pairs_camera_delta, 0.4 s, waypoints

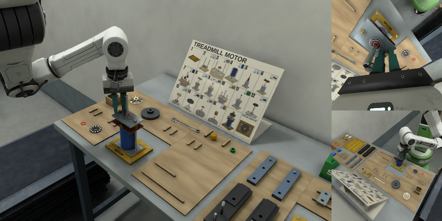R -157 -8 978, -3 84 55, -97 10 -21, 16. Base. Camera 686, 3 -84 -55

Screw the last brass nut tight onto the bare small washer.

position x=+0 y=+0 z=+0 rotation rx=+1.8 ry=-45.3 rz=-29.6 | base forward=+0 left=+0 turn_left=+0.0
